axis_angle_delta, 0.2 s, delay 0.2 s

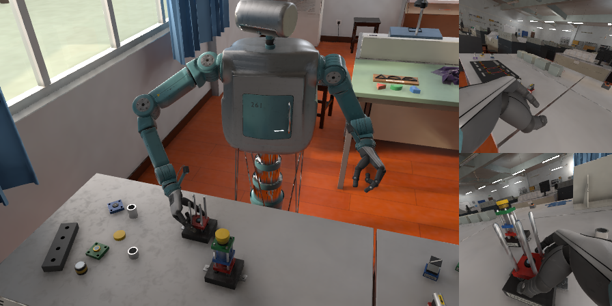R 507 -217 849, 13 80 -58, 99 -16 0, 49, tips 15 3 124, 16 90 126, 7 43 73. L 454 332 1019, 64 -45 -62, -58 -82 0, 11, tips 15 -28 124, 15 -66 125, 6 -44 74. Base. Camera 1430 86 1770, -82 -16 -55, -16 99 -4

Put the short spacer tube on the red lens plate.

right position: -0.2 -0.4 0.3; gripper: 4.9; thumb: 0.0 0.0 0.0; index: 0.0 0.0 0.0; middle: 0.0 0.0 0.0
left gripper: 1.2; thumb: 0.0 0.0 0.0; index: 0.0 0.0 0.0; middle: 0.0 0.0 0.0
